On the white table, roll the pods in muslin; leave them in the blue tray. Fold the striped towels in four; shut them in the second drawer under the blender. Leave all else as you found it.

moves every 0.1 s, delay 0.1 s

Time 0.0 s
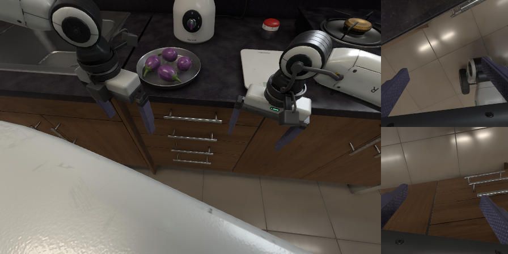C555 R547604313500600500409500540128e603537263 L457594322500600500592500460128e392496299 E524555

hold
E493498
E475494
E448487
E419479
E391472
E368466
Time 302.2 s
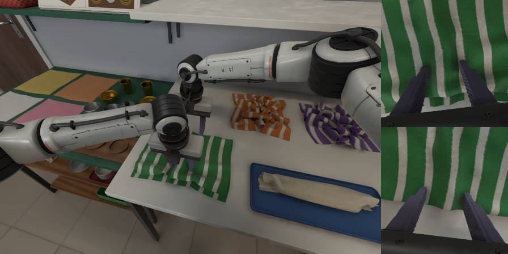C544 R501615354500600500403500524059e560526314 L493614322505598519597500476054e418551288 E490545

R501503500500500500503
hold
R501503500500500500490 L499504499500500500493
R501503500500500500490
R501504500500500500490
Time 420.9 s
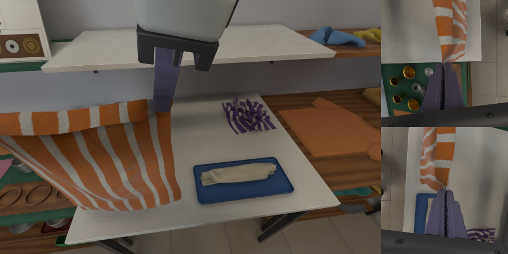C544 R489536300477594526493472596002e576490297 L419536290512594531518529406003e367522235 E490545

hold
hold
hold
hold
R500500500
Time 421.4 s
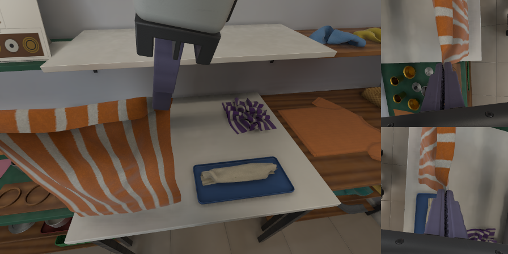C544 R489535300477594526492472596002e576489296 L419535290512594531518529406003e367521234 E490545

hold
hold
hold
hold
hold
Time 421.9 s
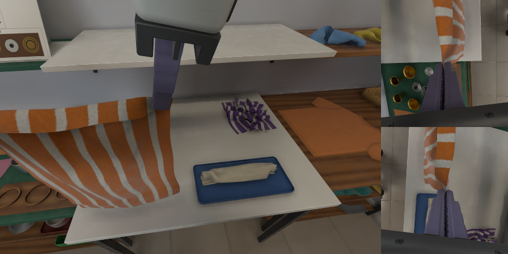C544 R489535300477594526492472596002e576489296 L419535290512594531518529406003e367521234 E490545

hold
hold
hold
hold
hold
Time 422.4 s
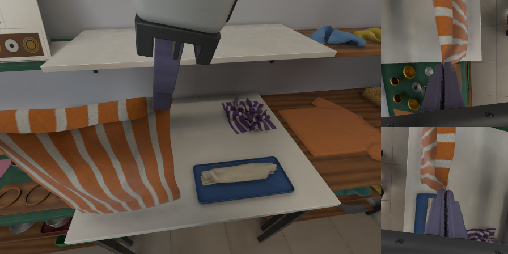C544 R489535300477594526492472596002e576489296 L419535290512594531518529406003e367521234 E490545

hold
hold
hold
hold
hold
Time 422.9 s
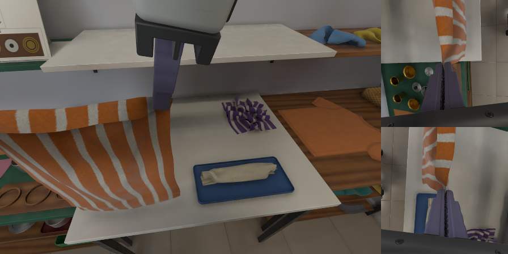C544 R489535300477594526492472596002e576489296 L419535290512594531518529406003e367521234 E490545

hold
hold
hold
hold
hold
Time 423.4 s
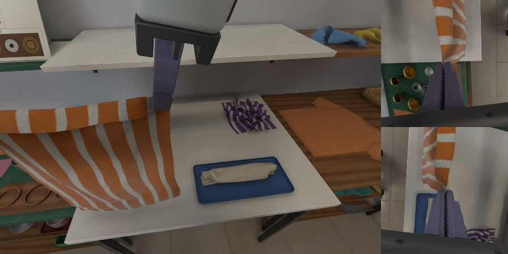C544 R489535300477594526492472596002e576489296 L419535290512594531518529406003e367521234 E490545

hold
hold
hold
R499503506501500501500 L499503506501500500500
R498507513 L498507512
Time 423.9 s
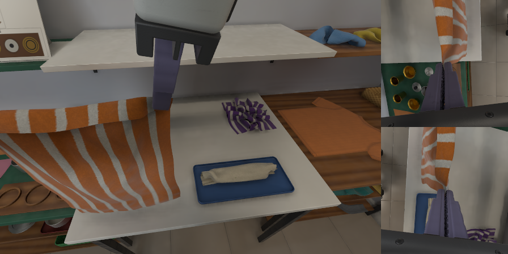C544 R489535301477594526493471595002e576489296 L419535291512594531518529406003e367521234 E490545

R498509517501500501500 L498510516502500501500
R498511518502501501500 L498511518
R498512519503501500500 L498512519502500501500
R498514520503500500500 L497514520503500502500
R497517521503500500500 L497517521504499502500
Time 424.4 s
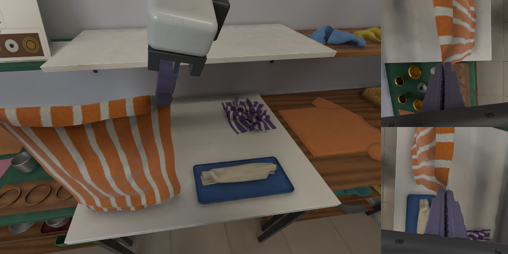C544 R487541310476593530493468595002e577493299 L418541300511593534518532407003e367523236 E490545

R497519521504501499500 L497519521504499502500
R497520521504501498500 L497520521503499502500
R497521521504501498500 L497521521503499502500
R496522523504501499500 L497522523503500502500
R496523523504500499500e495507505 L497523523503500502500
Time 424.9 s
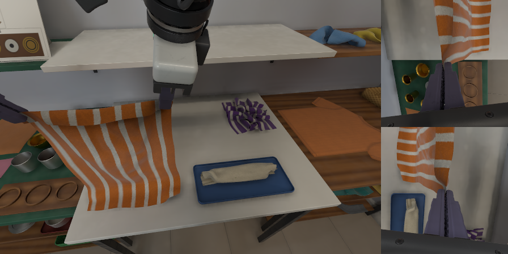C544 R486553322479591536494462592002e575498303 L417553312506592539518538409003e367527238 E490545

R497523523503500498500 L497523523503500502500
R497523523503500498500 L496523523503500502500
R497522523503500498500 L496523523502499502500
R497522522502500498500 L497523522502499502500
R497522521502501499500 L498522522503500502500e502505506
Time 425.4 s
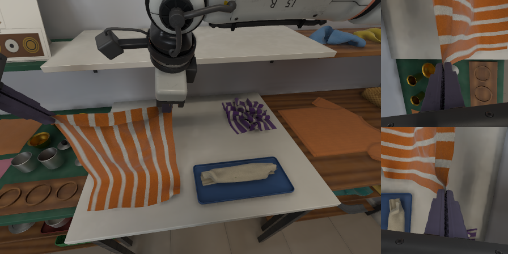C544 R484566335483590540492458590002e571504306 L415566325503590543517542411003e368532242 E490545

R497522520503501499500 L498521521502500502500
R497520519503500498500 L497519519502500502500
R498518518502500498500 L497519517502500502500
R497517516502500499500 L498518516
R498516514502500499500 L498516514502500501500
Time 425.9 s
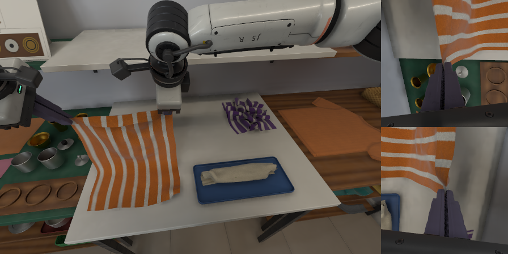C544 R482577346486589544491455589002e567510309 L413577336499589546515545412003e370535247 E490545

R498514513502500499500 L498514513502500501500
R498511510 L499511511501500501500
R499506506 L500506506
hold
L500500499
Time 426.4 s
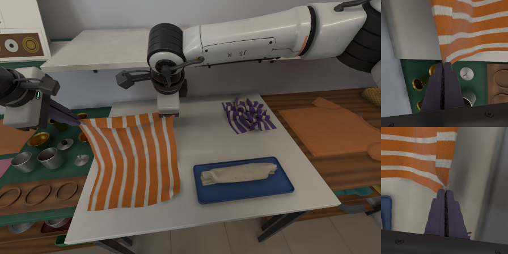C545 R481583351487588546491453588002e564514310 L413583342498588547514547413003e371538250 E490545

hold
R500500500
hold
hold
hold
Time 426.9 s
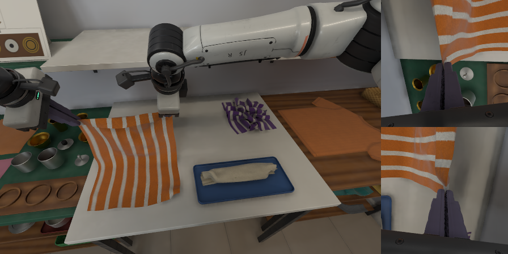C544 R481583351487588546491453588002e564514311 L413583342498588547514547413003e371538249 E490545

hold
hold
hold
hold
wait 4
R499507505501500499500 L498507505501500501500
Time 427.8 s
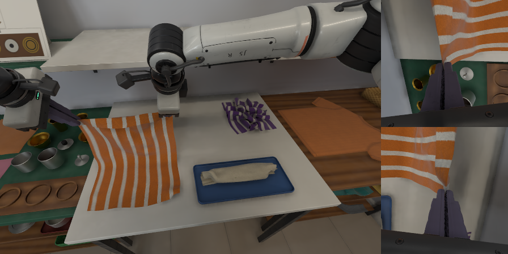C544 R481583351487588546491453588002e564514311 L413583342498588547514547413003e371538249 E490545

R498514510 L497514510
R498518511501500499500 L496517512
R499519510 L496518510501499501500
R499519507 L497519506
R499521502500500499500 L498520503500500501500
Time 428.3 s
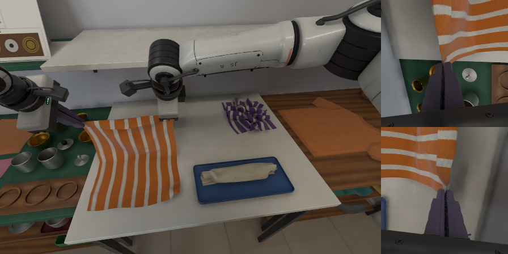C545 R481590356489588547490452587002e561518312 L411591346497588548514548413003e372541251 E490545

R500522497498500498500 L500521497498500501500
R501522491496500499500 L502522491496500500500
R503522486495500499500e498506501 L502522486494500500500e500502499
R503522482494500498500 L502521483493500500500e499501498
R502521481493500498500 L503520482493500499500e500503499
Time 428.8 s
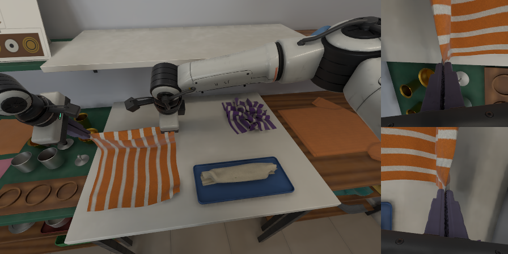C544 R481603353491590542489457590002e559523313 L411603343496590543514543411003e373544252 E490545

R503521481492500498500 L503521481492500499500
R503521480492499497500 L502520480492500500500
R503520479492499497500 L503520478492500500500
R503519477492500497500 L503519478492500500500
R504518477492500498500 L503518478491500499500
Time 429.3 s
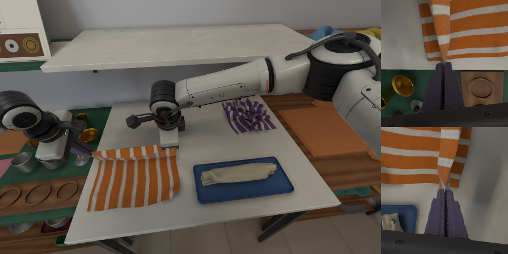C544 R483615342495596529487471595002e558528313 L413614332497596529514529405003e373546251 E490545

R504518477492500498500 L503518477491500499500
R504517477491500498500 L503517477492501500500
R503515475492500498500 L504516476492501500500
R503514473493500499500 L504515476492500499500
R504514475493500499500 L503514477492499498500
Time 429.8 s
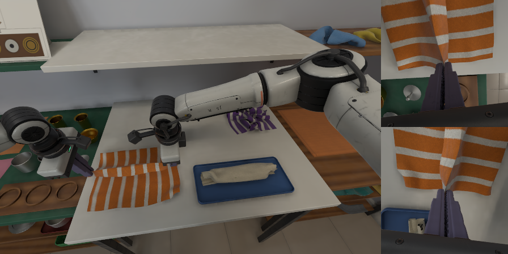C544 R485624329499599513486487598002e557534314 L414624319497599514513514402003e372549249 E490545

R504514478493500499500 L502514479493500499500
R502514484493500499500 L502514485493500499500
R501515490494500499500 L502515491494500499500
R500516496495500500500 L501517496495500499500e504504506
R500517499497500500500 L500517499e504503506
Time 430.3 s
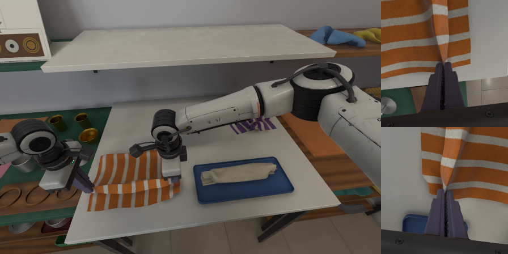C544 R486632318501600501486499599002e556540314 L416632310500600501514501401003e373552249 E490545

R500517501498500500500 L499516501498500500500
R500516502 L499515502
R500509502499500500500 L500510501499500500500
hold
hold
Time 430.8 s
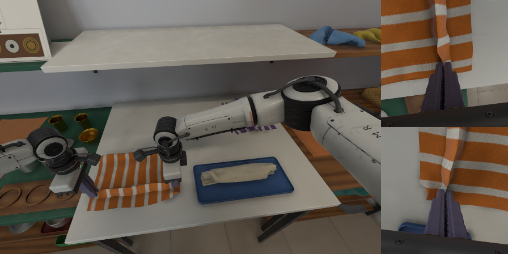C544 R486640318501600497486503599002e555545313 L416640310500600497514497401003e375554252 E490545

L500500501
hold
hold
R501505503502501500500 L500502500501500500500
R500506506 L499504500
R501509505501500500500 L499504500501500500500
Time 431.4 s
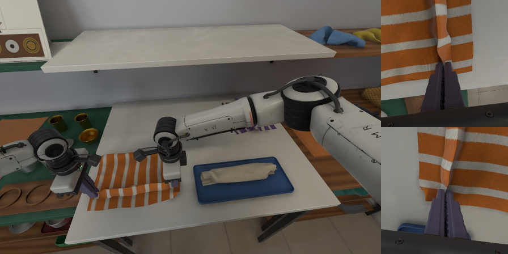C544 R486640319500600499486501599002e555545313 L416641310500600497514497401003e375555252 E490545

R501510502501500500510 L499504500501500500510
R501506499501500499506 L499503498501500500506
R502504497500500499510 L500501497500500500510
R501504496 L500501497
R502504495500500500508 L501501497500500500506
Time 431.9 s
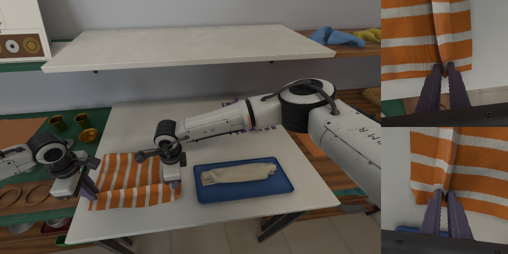C544 R485642320500600499486501599009e554546313 L415642309500600499514499401013e374555251 E490545

R502504495 L501501496
R502504495499500499507 L500501496500500500512
R502504495 L500501497
R502504494500500500506 L500501497500500500507
R502504494500500500500 L500501496
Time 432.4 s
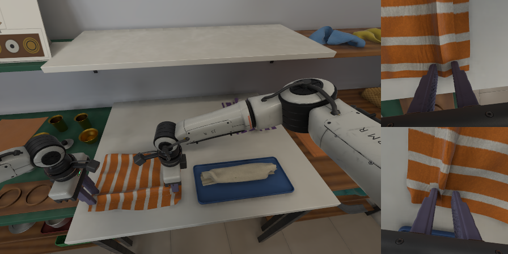C544 R486642318501600499486501599030e554546313 L416642307500600499514499401032e374555249 E490545

R502504495499500500507 L500501497499500500506
R502504495 L500501497
R502504495500500500507 L501501497500500500506
R502504495 L501501496
R502504495 L500501497
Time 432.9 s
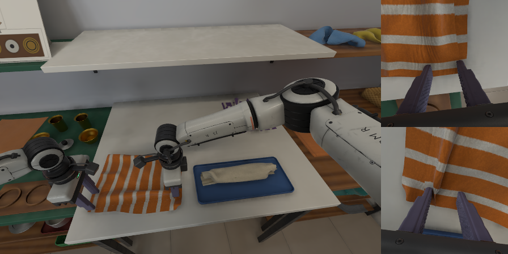C544 R486642316500600499486501599044e555546313 L416642305500600499514499401044e373555248 E490545

hold
R501503498 L500500499
R501499499 L500496499
R501495499 L500492500
R501490500 L500488501
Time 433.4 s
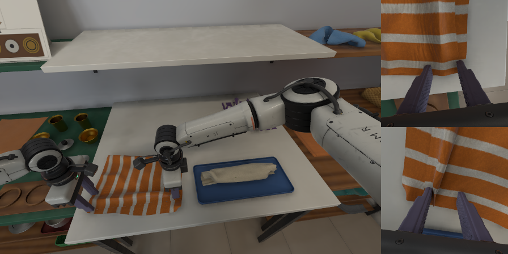C544 R486642315500600499486501599044e555546313 L416641304500600499514499401044e373554247 E490545

R500486500 L500487500
R500487500 L500488500
R500491500 L500490501
R500495500 L500494501
R500498500
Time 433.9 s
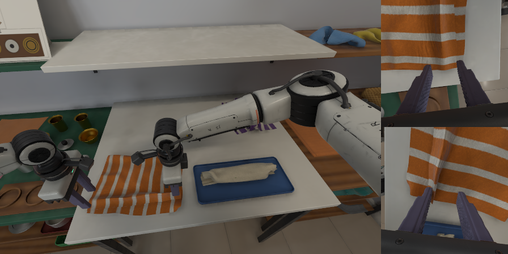C544 R486636315500600499486501599044e557543314 L416635305500600499514499401044e372552246 E490545

hold
hold
R501497504500497499500 L506497501501497499500
R502494509500495499503 L513493502501493498504
R503492511500493500500 L517491502502491498500
R504491512500492500506 L519490502502490498507
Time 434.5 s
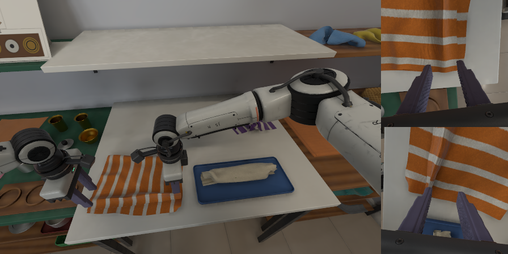C544 R487634317501600499482501598044e557541314 L419633305502600500519500402044e372552247 E490545

R505490514501491500500 L521489503502489497500
R505490515501490499500 L523489503503488497503
R505490515501489499500 L525489503503486497500e503497508
R504490516501488499505 L527489504503486496504e505499510
R505490518501488499500 L529490505503485496500
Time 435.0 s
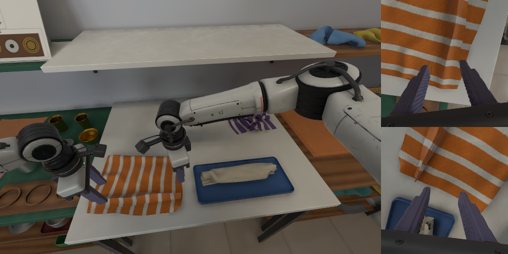C544 R489629324502600501464500593050e559538314 L431627307506600506541503409054e373552250 E490545

R505491518500488499503 L530493504503484496503
R505493518500487500500 L532495504504484496500
R505495518501487500500 L533498505504485496500
R505497518501486499500 L533499506503485496500
R504498518501485499505 L533500507503486496504
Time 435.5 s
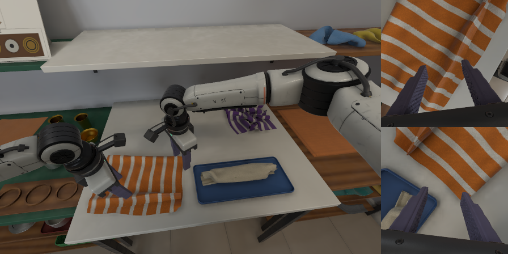C544 R492624334502600502443500582058e560536314 L448623309510598516566505425061e379555258 E490545

R503500517501484499500 L533500508503486496500
R503500517502484499500 L533500509503486496500
R503500516502484499500 L532501510503487497500e522508520
R503501515501484499504 L531501510503488497503e523507519
R503501514501484499500 L529501510503488497500
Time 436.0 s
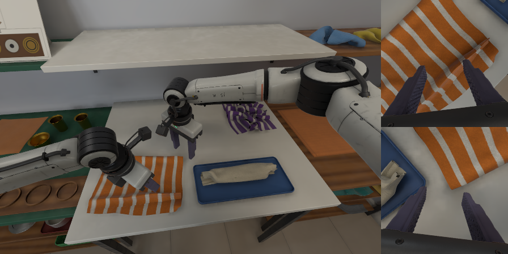C544 R494624344503600505421499561063e560536314 L467623314511596524584503446065e390561268 E490545

R502501512501485499500 L527501509503489497500
R501501511501487499500 L525501509502490497500
R501501510501489499503 L523501508502491497500
R501501509501490500500 L520501507502493498500
R501500508501492500500 L517501506502494499503
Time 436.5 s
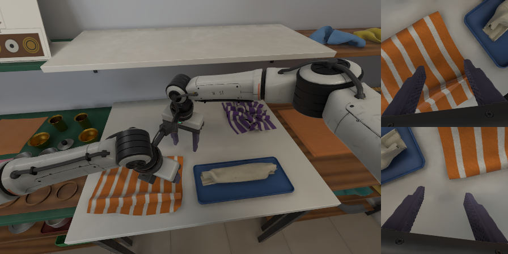C544 R495624350504600507407500537070e558537314 L482624319511595530594501465068e403566276 E490545

R501500504500496500500 L510501503501496499500
R500500501
R500500500500500500500
hold
hold
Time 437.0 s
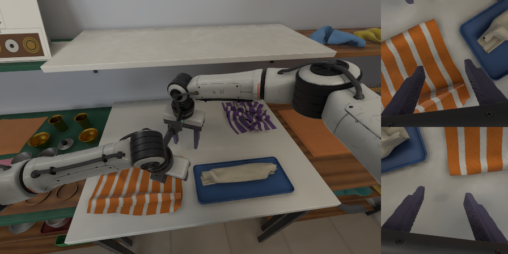C544 R496624353503600508405500530070e558538314 L486624320510594532596500471071e407567278 E490545

hold
hold
B500500504
B500500517
B500500534
R498500500 L498500500 B500500548
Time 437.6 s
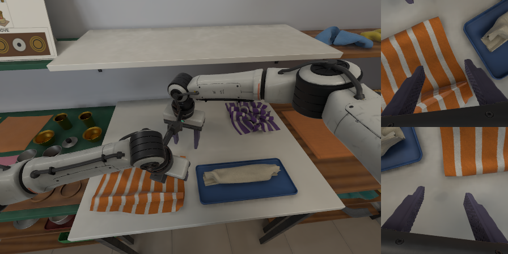C544 R496624353503600508405500530070e560538313 L486624320510594532596500470071e408567279 E490545

R497500500 B500500558
B500500562
L500500500 B500500560
B500500552
R501500500 B500500540
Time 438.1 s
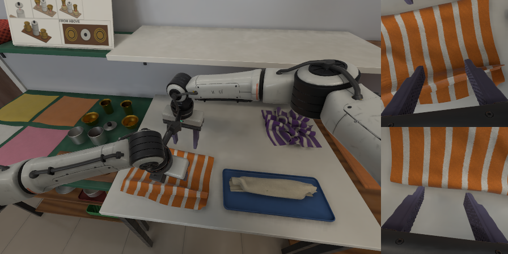C544 R495624353503600508405500530070e560538313 L486624320510594532596500470071e408567280 E490545

B500500524
R502500500 L501500500
L502500500
hold
hold
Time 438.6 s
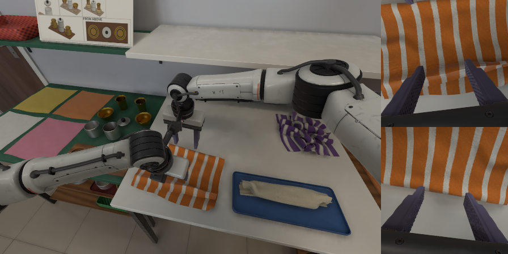C544 R496624353503600508405500530070e558538314 L486624320510594532596500470071e407567278 E490545

hold
R500504500499500500500 L501503502499500500500
R501508501498500501500 L501507505
R501511501497500501500 L502510506498501501500
R501512501497500501500 L502512507498501501500
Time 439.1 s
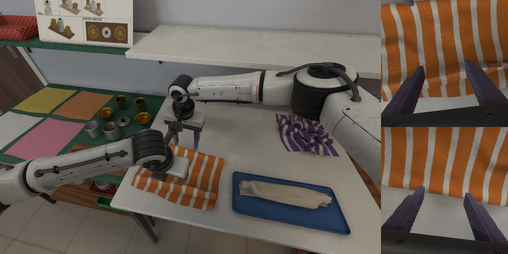C544 R496627353502600506405500530070e558539314 L486626322510594531595500470071e408568278 E490545

R501514501497500501500 L502513507498500501500
R501515502496501501500 L501514506497500501500
R501515501496501501500 L501515504497501501500
R501515501497500502500 L501515503497500501500
R501514501497500502500 L501513503497500500500
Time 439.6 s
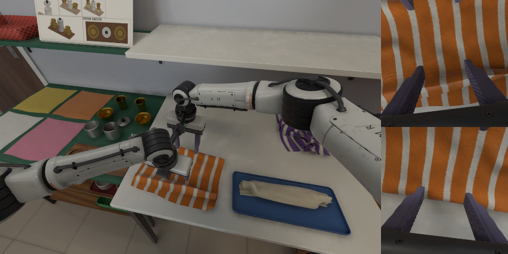C544 R496635353500600499405500531070e556545313 L487634325508596526595500469071e412570279 E490545

R501513502497500501500 L501512502498500500500
R500511502497500501500 L500511501498500501500
R500508501498500501500 L499509501498500501500
R500504500499500500500
R500501500
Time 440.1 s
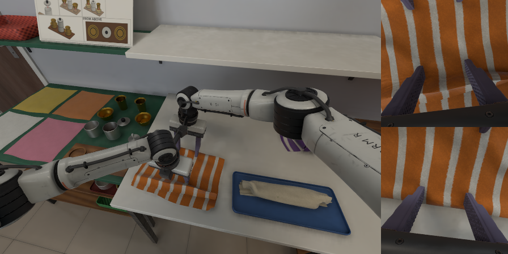C544 R497641354498600494405500531070e553550312 L487640326507597521595500470071e415572279 E490545

L501500500
hold
R501501500 L500501500
R501504501 L500504500
R501507501 L501507500
R500506500 L501506501
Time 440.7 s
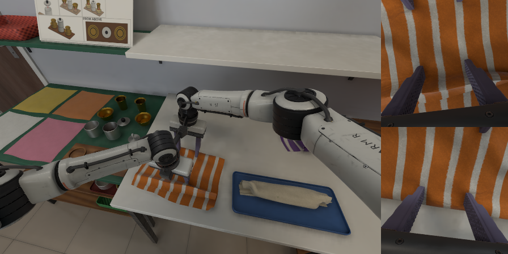C544 R497641354498600493405500531070e552551312 L487641326507597522595500469071e415572279 E490545

R500504500 L500504501500500500497
R500505500 L500505501499500500496
R500504499500500500490 L500504500499500500490
R500504499500500500490
R500504500499500500490 L499504500500500500500
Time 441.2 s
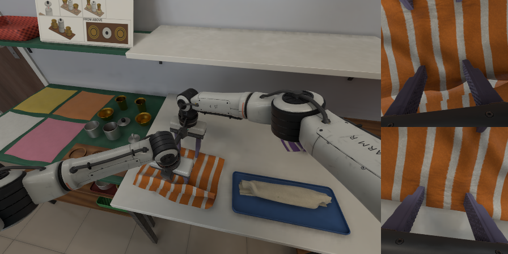C544 R497642355498600494405500531070e552552312 L488642327507597521595500469061e416573280 E490545

hold
R500503500499500500494 L499503500500500500493
hold
L499504500
R500504499500500500500
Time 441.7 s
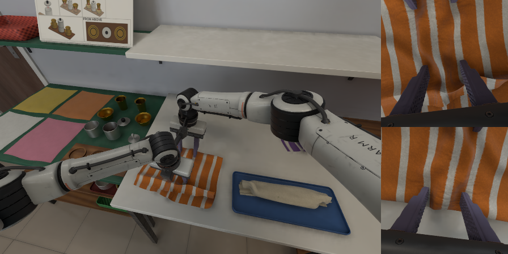C544 R497642355498600493405500531054e552552312 L488642326507597522595500469054e416573279 E490545

R500503499500500500492 L499504500499500500492
hold
hold
hold
R500504500500500500493 L499504500500500500493
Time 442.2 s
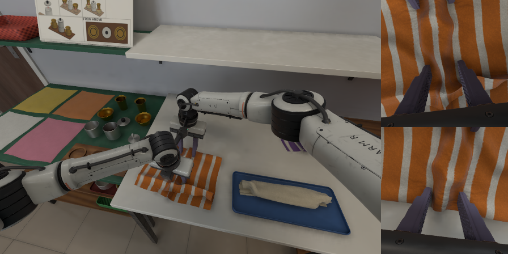C544 R497642355498600494405500531047e552551312 L488642327507597521595500469047e416573279 E490545

hold
R501504499499500500493 L500503500500500500493
hold
R500503499499500500492 L499504500499499500492
hold
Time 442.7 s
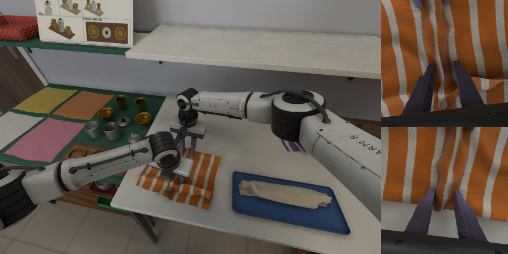C544 R497642355498600494405500531033e552552312 L488642327507597522595500469033e416573279 E490545

R500504500500500500493 L499504500500500500493
hold
R500504499500500500493 L499504499500500500492
hold
R500504499499500500493 L499504499499500501496
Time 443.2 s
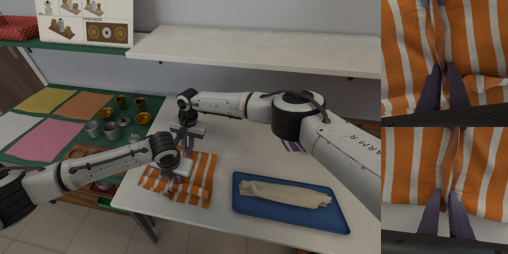C544 R497642355498600494405500531014e552551312 L488642327507597522595500469012e415573279 E490545

hold
R500504500 L500504500499500500495
hold
L499504499
hold
